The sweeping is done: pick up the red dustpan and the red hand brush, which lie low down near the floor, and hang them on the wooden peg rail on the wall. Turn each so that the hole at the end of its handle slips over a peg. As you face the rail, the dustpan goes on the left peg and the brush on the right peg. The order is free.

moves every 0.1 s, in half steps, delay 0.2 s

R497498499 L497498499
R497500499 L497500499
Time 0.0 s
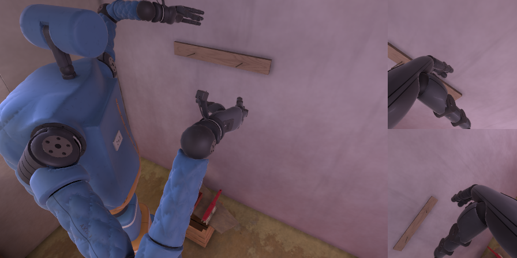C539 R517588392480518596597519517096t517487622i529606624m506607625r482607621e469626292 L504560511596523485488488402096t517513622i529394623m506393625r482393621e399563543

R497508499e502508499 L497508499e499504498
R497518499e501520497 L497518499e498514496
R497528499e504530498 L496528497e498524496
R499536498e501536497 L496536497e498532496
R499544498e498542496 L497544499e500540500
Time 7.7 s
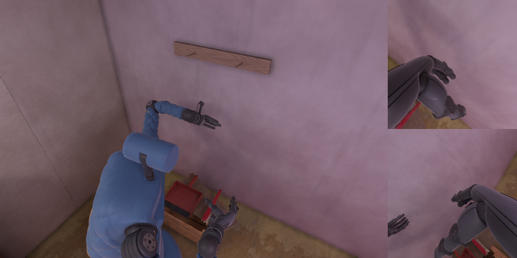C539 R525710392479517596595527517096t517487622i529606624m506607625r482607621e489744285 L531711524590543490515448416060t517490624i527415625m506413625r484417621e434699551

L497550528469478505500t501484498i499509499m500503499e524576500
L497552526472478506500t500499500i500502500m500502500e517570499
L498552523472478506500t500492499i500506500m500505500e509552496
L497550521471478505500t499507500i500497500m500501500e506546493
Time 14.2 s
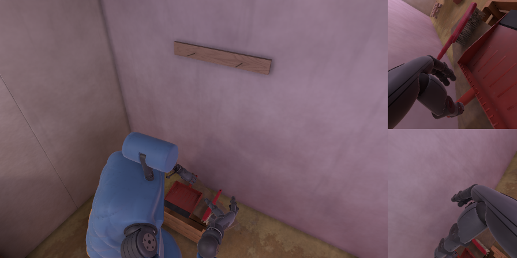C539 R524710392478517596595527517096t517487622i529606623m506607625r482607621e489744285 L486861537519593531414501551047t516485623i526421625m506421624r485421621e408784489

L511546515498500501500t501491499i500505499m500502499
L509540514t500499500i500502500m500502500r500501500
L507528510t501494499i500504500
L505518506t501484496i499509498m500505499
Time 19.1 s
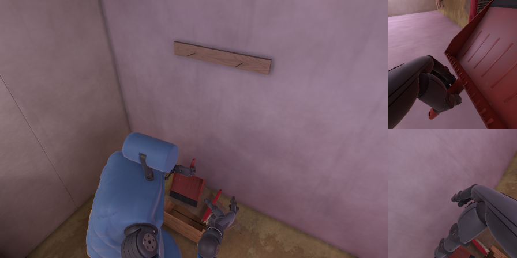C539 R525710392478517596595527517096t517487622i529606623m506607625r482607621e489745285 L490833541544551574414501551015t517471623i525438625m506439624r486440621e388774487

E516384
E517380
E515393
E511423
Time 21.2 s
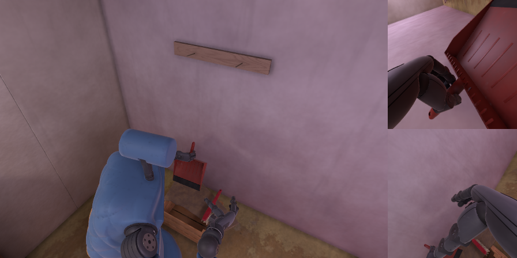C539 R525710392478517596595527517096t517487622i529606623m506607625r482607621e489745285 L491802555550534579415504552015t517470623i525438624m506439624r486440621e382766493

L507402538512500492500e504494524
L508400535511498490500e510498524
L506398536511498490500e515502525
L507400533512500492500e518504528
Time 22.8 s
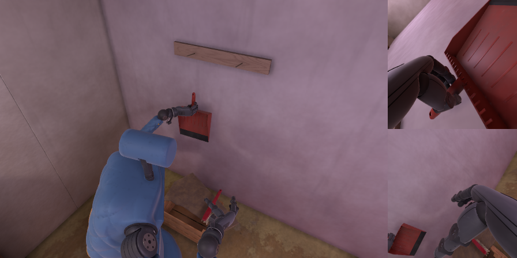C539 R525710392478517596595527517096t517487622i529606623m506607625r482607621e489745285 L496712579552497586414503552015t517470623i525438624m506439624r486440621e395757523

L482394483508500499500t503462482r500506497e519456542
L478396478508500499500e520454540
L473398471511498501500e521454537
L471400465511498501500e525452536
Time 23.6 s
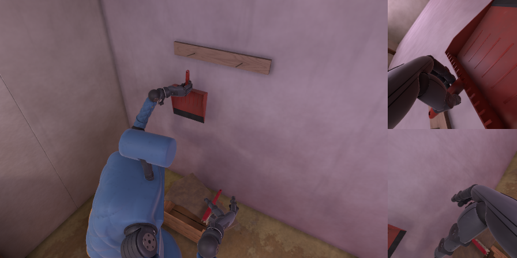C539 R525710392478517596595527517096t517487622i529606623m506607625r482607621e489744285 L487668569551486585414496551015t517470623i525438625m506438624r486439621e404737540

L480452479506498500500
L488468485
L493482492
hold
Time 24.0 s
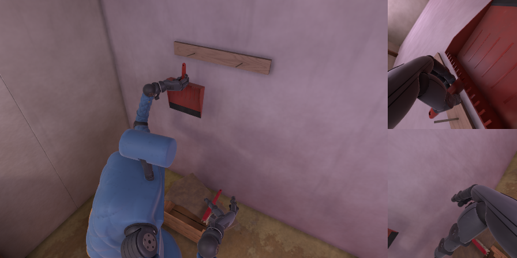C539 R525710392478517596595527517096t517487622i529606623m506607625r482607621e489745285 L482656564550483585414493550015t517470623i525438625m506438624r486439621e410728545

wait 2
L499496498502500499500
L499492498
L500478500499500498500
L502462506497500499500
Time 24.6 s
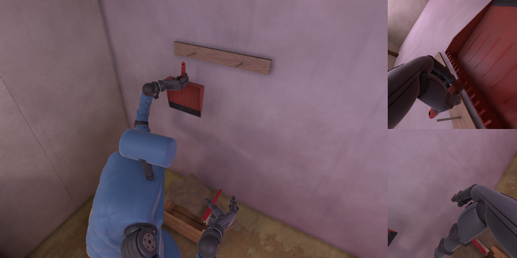C539 R525710392478517596595527517096t517487622i529606623m506607625r482607621e489745285 L482655563550482585414493550015t517470623i525438625m506438624r486439621e411727546

L506454511496500499500
L510456516496500499500
L510472518
L508488518
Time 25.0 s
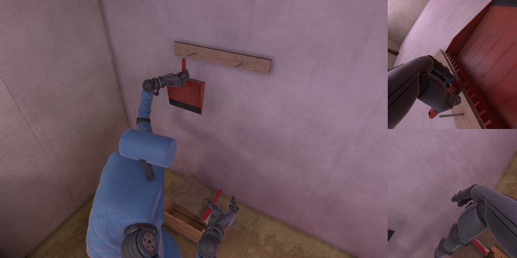C539 R525710392478517596595527517096t517487622i529606623m506607625r482607621e489745285 L483649565550484585414495550015t517470623i525438625m506438624r486439621e416722548

L508496516
L507498514
L505500513
L504500511
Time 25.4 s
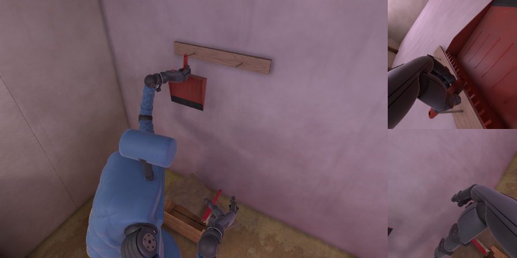C539 R525710392478517596595527517096t517487622i529606623m506607625r482607621e489745285 L486645569550484585414495550015t517470623i525438625m506438624r486439621e419719549

L502498506
hold
hold
hold
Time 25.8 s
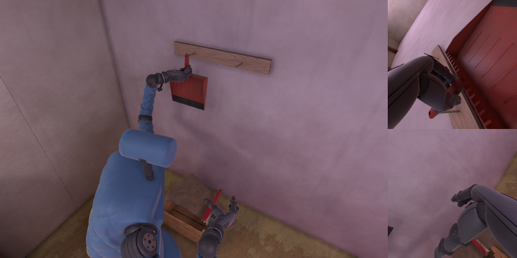C539 R525710392478517596595527517096t517487622i529606623m506607625r482607621e489745285 L487646572550484585414495550015t517470623i525438625m506438624r486439620e418719549

hold
L499494496
L498492494
hold
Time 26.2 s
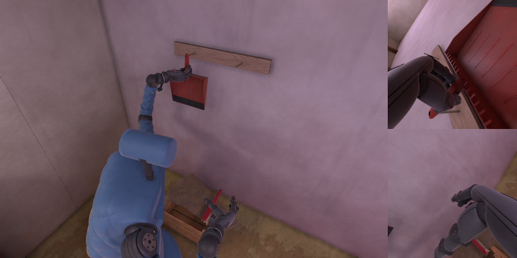C539 R525710392478517596595527517096t517487622i529606623m506607625r482607621e489745285 L487646572550484585414495550015t517470623i525438625m506438624r486439620e418719549

hold
L503494509
L512498521
L517500532t504463483i498522491r500505498
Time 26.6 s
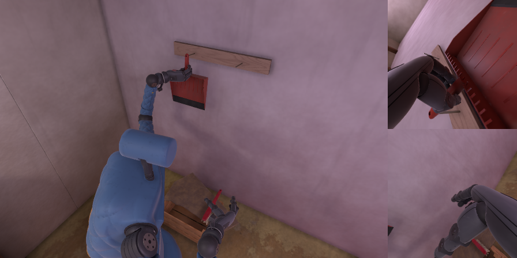C539 R525710393478517596595527517096t517487622i529606623m506607625r482607621e489745285 L488646572550484585414495550015t517470623i525438625m506438624r486439620e418719549

L519502536
L519502536e498494501
L520502533e500496500
L515500526e503494501
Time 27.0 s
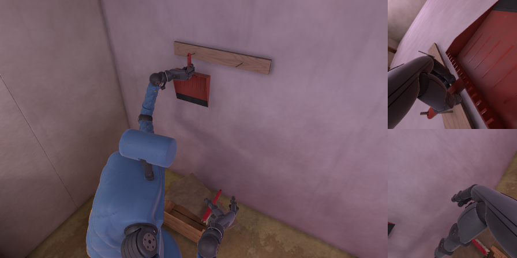C539 R525710392478517596595527517096t517487622i529606623m506607625r482607621e489745285 L492647579550484585414495550015t517470623i525438625m506438624r486439620e418719549

L510498518
L505496509
hold
hold
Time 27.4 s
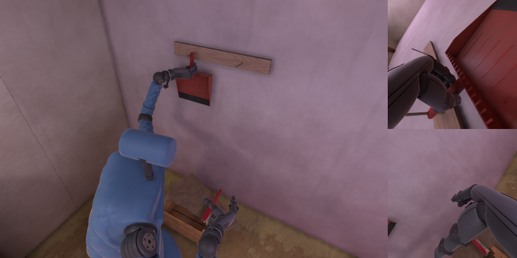C539 R525710393478517596595527517096t517487622i529606623m506607625r482607621e489744285 L495648584550484585414495550015t517470623i525438625m506438624r486439620e418719549

hold
L497494497t501480493i499512496m500505498r500503499
Lt500501500i500501500m500501500r500501500
Li500499500m500499500r500499500
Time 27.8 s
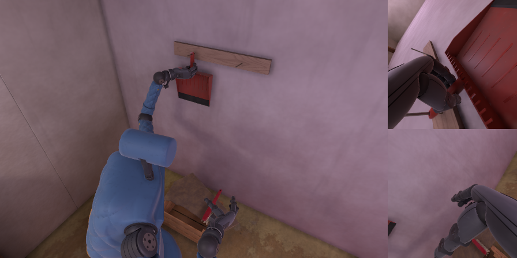C539 R525710393478517596595527517096t517487622i529606623m506607625r482607621e489744285 L495649585550484585414495550015t517470623i525438625m506438624r486439620e418719549

Lt500501500i500498500m500498500r500498500
Lt500500499i500498500m500497500r500497500
Lt500502500i500497500m500497500r500497500
Lt499506500i501492499m500493500r499493500
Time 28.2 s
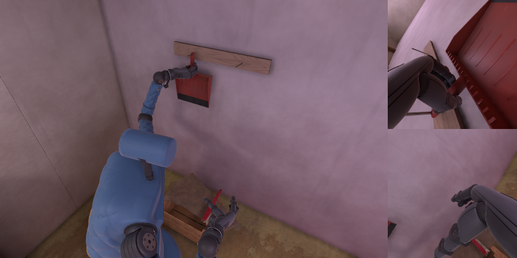C539 R524710392478517596595527517096t517487622i529606623m506607625r482607621e488744285 L495648585550484585414495550020t517473624i525435625m506436624r486437620e418719549

Lt499505500i501494499m500495500
Lt500502500i500497500
hold
L492498490t500505500i500495500m500494500r499494500
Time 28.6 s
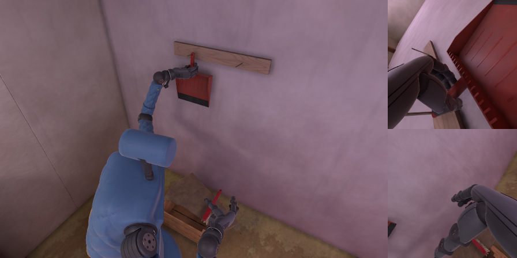C539 R525710392478517596595527517096t517487622i529606623m506607625r482607621e488744285 L495648585550484585414495550031t517478623i526429624m506430624r485431620e418719549

L486496477t500509500i501491500m500490500r499490500
L477496464
L469496452
L467496448
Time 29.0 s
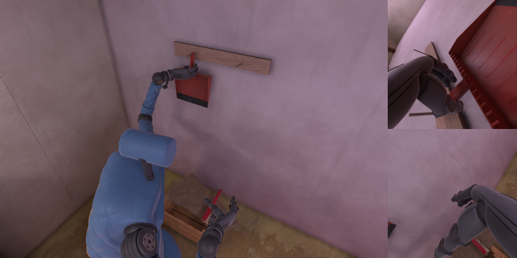C539 R525710392478517596595527517096t517487622i529606623m506607625r482607621e489744285 L493648582550484585414495550044t517483623i526423625m506423624r485423621e418719549

L470496451
L476498462
L482498472
L488496483
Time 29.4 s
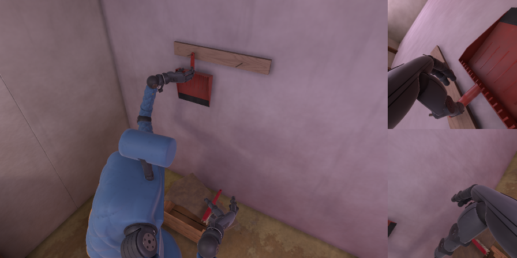C539 R525710392478517596595527517096t517487622i529606623m506607625r482607621e489744285 L487648571550484585414495550049t517486623i527420625m506420624r484420620e416721548

hold
hold
hold
hold
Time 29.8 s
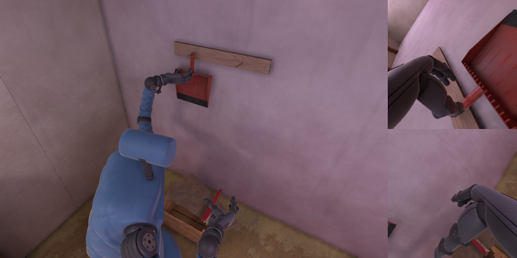C539 R525710392478517596595527517096t517487622i529606624m506607625r482607621e489744285 L485648568550484585414495550049t517486623i527420625m506420624r484420620e416721548

hold
hold
hold
hold
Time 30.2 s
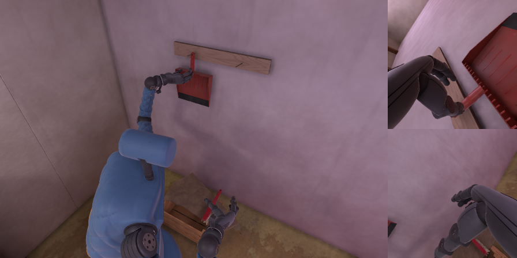C539 R525710392478517596595527517096t517487622i529606623m506607625r482607621e489744285 L485648568550484585414495550049t517486623i527420625m506420624r484420620e416721548

hold
hold
hold
hold
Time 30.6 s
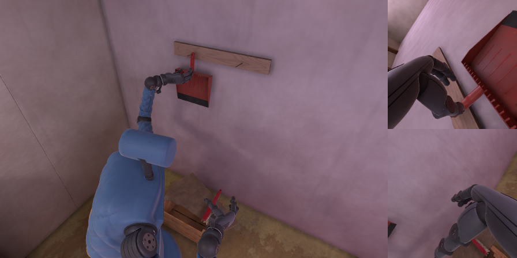C539 R525710392478517596595527517096t517487622i529606623m506607625r482607621e489744285 L486648568550484585414495550049t517486623i527420625m506420624r484420620e416721548

hold
hold
hold
hold
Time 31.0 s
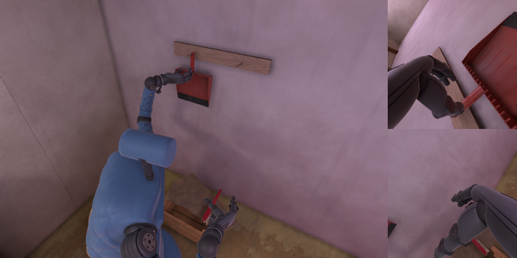C539 R525710392478517596595527517096t517487622i529606623m506607625r482607621e489744285 L486648568550484585414495550049t517486623i527420625m506420624r484420620e416721548

E499502
E489518
E473547
E454581
E440607
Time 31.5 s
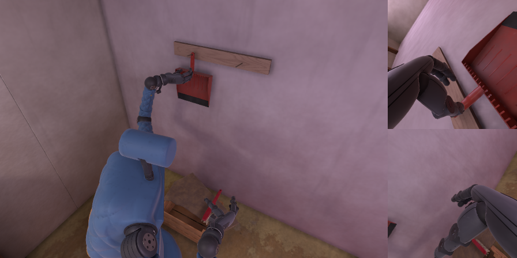C539 R525710392478517596595527517096t517487622i529606623m506607625r482607621e489744285 L486648568550484585414495550049t517486623i527420625m506420624r484420620e416721548

E435616
E440606
E456578
hold
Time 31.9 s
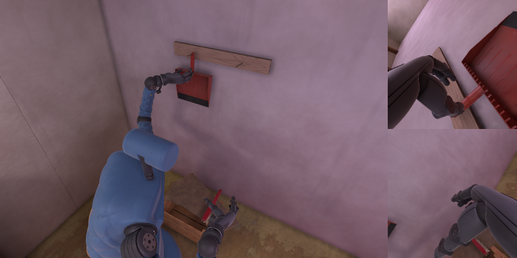C539 R525710392478517596595527517096t517487622i529606623m506607625r482607621e489744285 L486648568550484585414495550049t517486623i527420625m506420624r484420620e416721548

hold
hold
hold
hold
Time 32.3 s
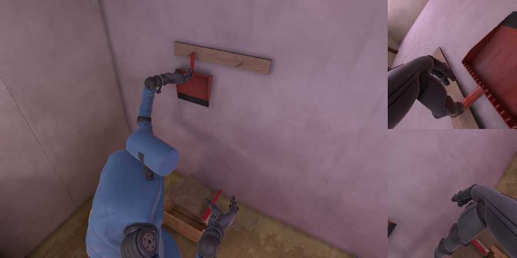C539 R525710392478517596595527517096t517487622i529606623m506607625r482607621e489744285 L486648568550484585414495550049t517486623i527420625m506420624r484420620e416721548

hold
hold
L499510490494506502500
L498526480490510506500e486512496
L498544470487516509500e479520492
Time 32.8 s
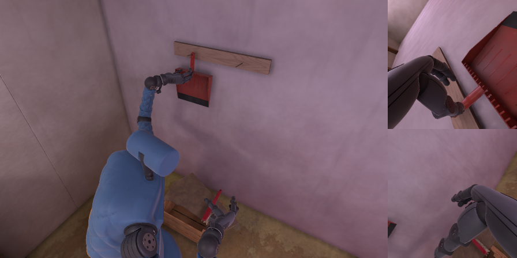C539 R525710392478517596595527517096t517487622i529606623m506607625r482607621e489744285 L486649568551485585414495551049t517486623i527420625m506420624r484420620e416721548

L500560463481520511500e477528489
L500568460478522514500e478528487
L503572460478524514500e476530484
L505578461476524515500e474536483
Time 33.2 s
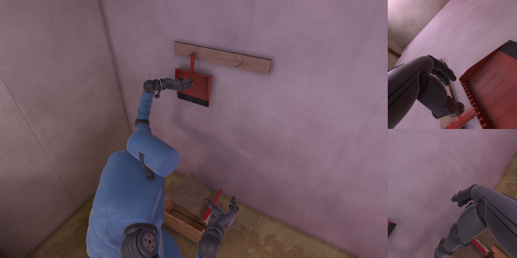C539 R525710392478517596595526517096t517487622i529606623m506607625r482607621e489745285 L486661561562499579421496562049t517486623i527420625m506420624r484420620e413725547

L507580462475522514500e474536480
L511584467475522514500
L513586470476522513500
L517590474479520513500
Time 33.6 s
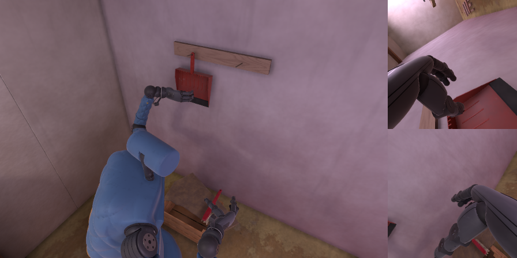C539 R525710392478517596595527517096t517487622i529606623m506607625r482607621e489745285 L488679553573519565433500575049t517486623i527420625m506420624r484420620e407733543

L521592479479518513500
L524592485480516510500
L526592488481514509500
L526592488482510510500
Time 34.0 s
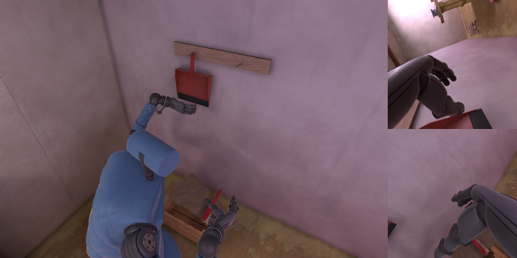C539 R525710392478517596595527517096t517487622i529606623m506607625r482607621e489745285 L493700547579536550445508583049t517486623i527420625m506420624r484420620e402743537

L528594486484508509500
L528594486484508506500
L527594485484506506500
L525594483487504506500
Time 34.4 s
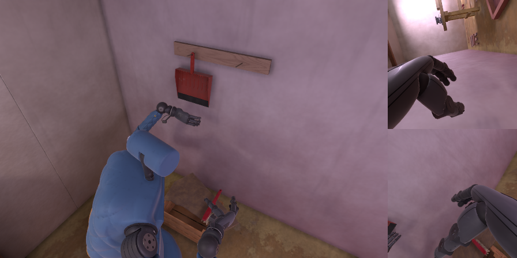C539 R525710392479517596595527517096t517487622i529606623m506607625r482607621e489745285 L500722544580547538450516585049t517486623i527420625m506420624r484420620e399750530

L524594482487502506500
L524592482487500506500
L524592479487500506500
L523594477488500505500
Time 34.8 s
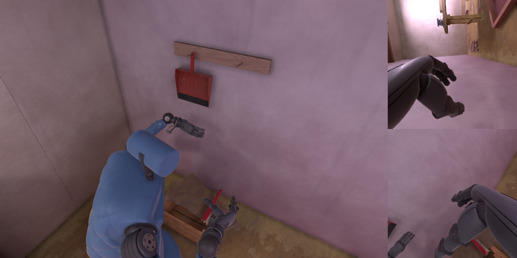C539 R525710392479517596595527517096t517487622i529606623m506607625r482607621e489745285 L506744540579554530451523584049t517486623i527420625m506420624r484420620e397757524

L523594477490498506500
L521594476490496506500
L520592474490496506500
L519592473488494508500
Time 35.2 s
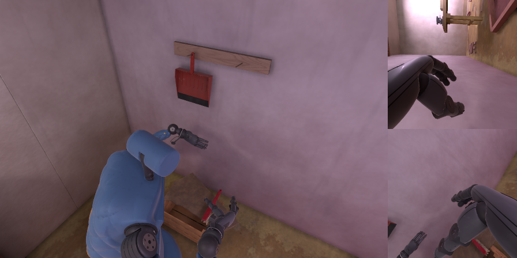C539 R525710392479517596595527517096t517487622i529606623m506607625r482607621e489745285 L511765535576560526449528582049t517486623i527420625m506420624r484420620e397762519

L519592470488494508500
L518592469491494508500
L518592469491492508500
L516592467489492509500
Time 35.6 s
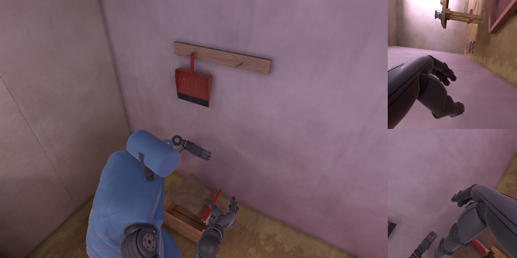C539 R525710392479517596595527517096t517487622i529606623m506607625r482607621e489745285 L516787529571566524444532577049t517486623i527420625m506420624r484420620e398768514

L517592464491492511500
L518590463494490511500
L517590461492488512500
L517590459493488514500
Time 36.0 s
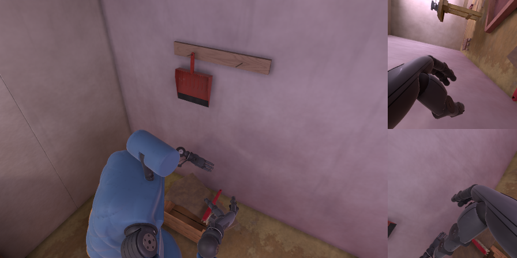C539 R525710392479517596595527517096t517487622i529606623m506607625r482607621e489745285 L520808522564573524437532571049t517486623i527420625m506420624r484420620e402774509

L517588456493488514500
L517586456493488514500
L519586454493488517500
L519584454493488517500
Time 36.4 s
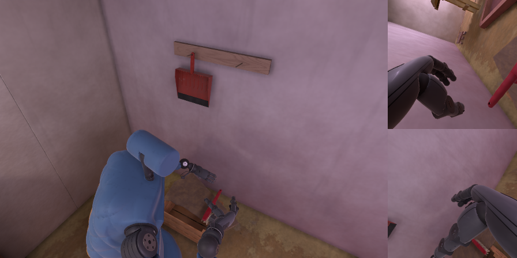C539 R525710392479517596595527517096t517487622i529606623m506607625r482607621e489745285 L524829512554580525428529563049t517486623i527420625m506420624r484420620e408781501

L517580456495488515500e546526452
L514568461496488514500e539518469
L512554468498490513500e535512482
L509538476497494508500e527508492
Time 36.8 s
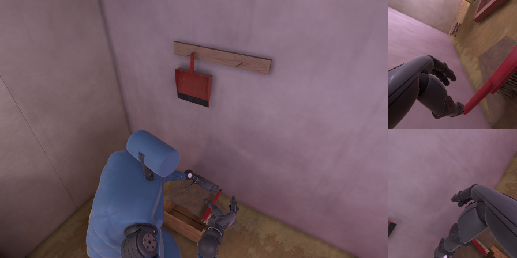C539 R525710392479517596595527517096t517487622i529606623m506607625r482607621e489744285 L527848503542587526419522555049t517486623i527420625m506420624r484420620e417788489

L507524486498496504500e520504496
L502512493500498503500e511502498
hold
hold
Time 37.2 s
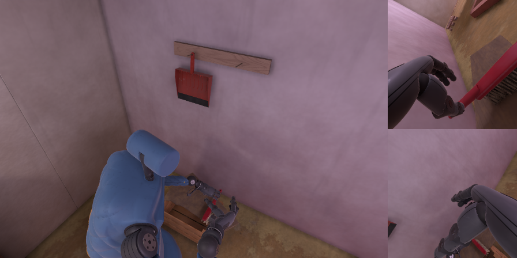C539 R525710392478517596595527517096t517487622i529606623m506607625r482607621e489744285 L529856498536590526416518551049t517486623i527420625m506420624r484420620e423789487

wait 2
L500496503
L501498504
L501498504
hold
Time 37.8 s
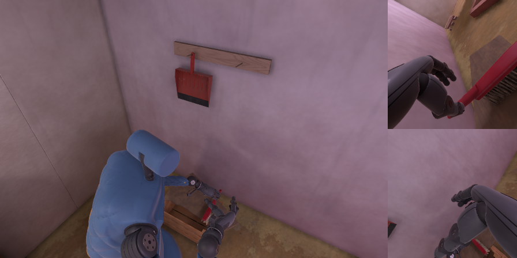C539 R525710392478517596595527517096t517487622i529606623m506607625r482607621e489744285 L529856498535590526416518551049t517486623i527420625m506420624r484420620e423789487

hold
L504510505t500496500i500502500m500502500r500502501
L511524509t500494500i500505500m500505500r500505501
L516538512
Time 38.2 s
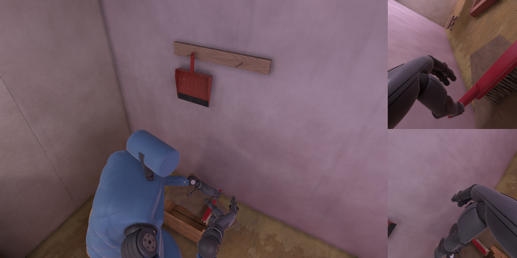C539 R525710392478517596595527517096t517487622i529606623m506607625r482607621e489744285 L529857499535590526416518551049t517486623i527420625m506420624r484420620e423789487

L518546511t500496500i500505500m500505500r500505500
L518544514499498498500t500496500m500501500
L515536511t501485497i499509498m500503499
L511526509500500500500t500499500i500502500m500501500
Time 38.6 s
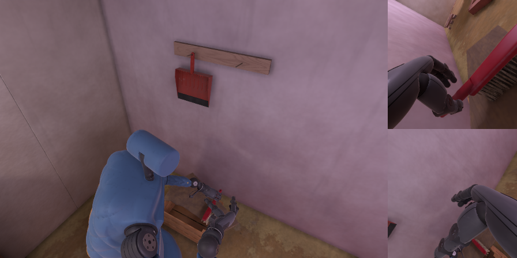C539 R525710392479517596595527517096t517487622i529606623m506607625r482607621e489744285 L533866501535590526416518550037t517480623i526426625m506426624r485426621e430789492

L507518508t500504500i500498500e527494519
Lt499508502e516496512
Lt500504501i500498500
hold
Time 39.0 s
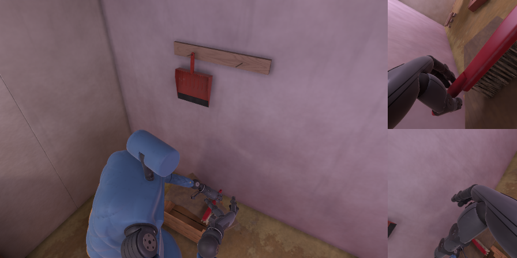C539 R525710392479517596595527517096t517487622i529606623m506607625r482607621e489744285 L535872504535590526415518550033t517477623i526428625m506427624r485427621e437788497

Lt500496500i500502500m500502500r500503500
Lt500494500i500504500m500504500r501506500
Lt500494500i500504500m500505500
Lt500495500i500504500m500504500r501506500
Lt500496500i500504500m500504500r501506500
